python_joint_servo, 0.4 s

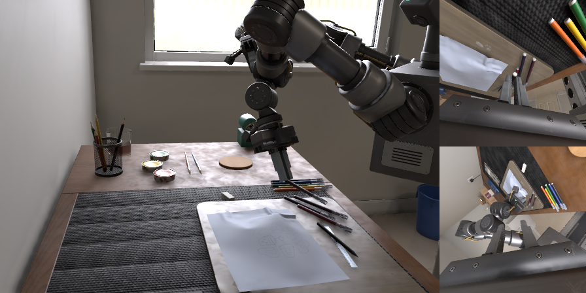R joints 112 -12 -93 38 -64 79 -23, 499 174 302, -56 69 -46, -5 -58 -81, 33. L joints -41 141 35 136 -71 39 -40, 281 381 85, -50 20 -84, -40 -92 2, 7. Torso joints 520. Camera -126 1285 469, 53 -79 -31, -82 -57 4
right.servo_j([1.962, -0.212, -1.615, 0.660, -1.109, 1.380, -0.401])
right.gripper.move(0.033)
left.servo_j([-0.721, 2.454, 0.609, 2.376, -1.242, 0.688, -0.697])
left.gripper.move(0.007)
torso.move(0.520)

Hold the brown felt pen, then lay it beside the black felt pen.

right.servo_j([1.857, -0.207, -1.420, 0.794, -1.141, 1.119, -0.364])
left.servo_j([-0.495, 2.411, 0.771, 2.408, -1.220, 0.746, -1.022])
left.gripper.move(0.000)
torso.move(0.518)
